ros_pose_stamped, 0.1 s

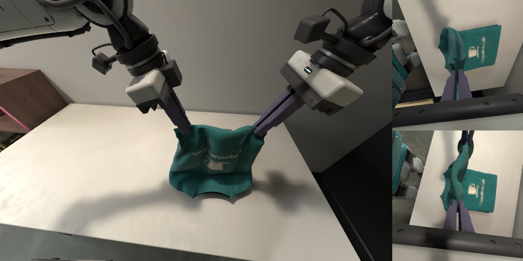R 409 -140 340, 7 33 -94, 100 4 9, 6. L 400 51 339, 10 -33 -94, 100 4 9, 7. Base. Camera 152 6 574, 71 5 -70, 7 -100 0
right_pose: {position: {x: 0.4087, y: -0.1403, z: 0.3404}, orientation: {x: -0.676, y: -0.717, z: -0.147, w: 0.091}}
right_gripper: {position: 0.0060}
left_pose: {position: {x: 0.3999, y: 0.0512, z: 0.3391}, orientation: {x: 0.686, y: 0.706, z: -0.086, w: 0.153}}
left_gripper: {position: 0.0068}
base: {forward: 0.0000, left: 0.0000, turn_left: 0.000}

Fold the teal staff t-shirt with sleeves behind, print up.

right_pose: {position: {x: 0.3858, y: -0.1401, z: 0.3529}, orientation: {x: -0.676, y: -0.714, z: -0.151, w: 0.102}}
right_gripper: {position: 0.0073}
left_pose: {position: {x: 0.3772, y: 0.0498, z: 0.3520}, orientation: {x: 0.684, y: 0.706, z: -0.095, w: 0.158}}
left_gripper: {position: 0.0074}
base: {forward: -0.0001, left: 0.0000, turn_left: 0.000}
